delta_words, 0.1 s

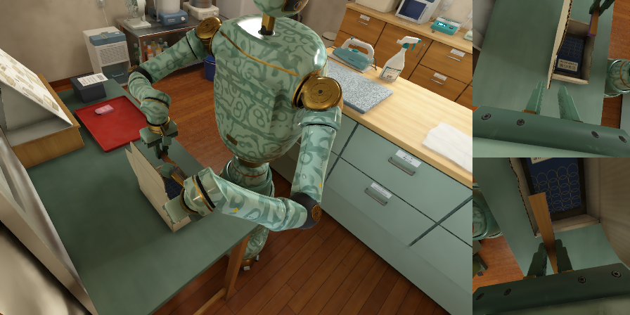R -180 671 654, 0 100 2, -74 1 -67, 16. L -73 587 381, -32 87 37, 75 -1 66, 26. Base. Camera 785, 9 71 70, 99 -12 0

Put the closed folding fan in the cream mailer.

R right 33 up 1 near 37 tipnear 1 close 6 L right 0 B500500500
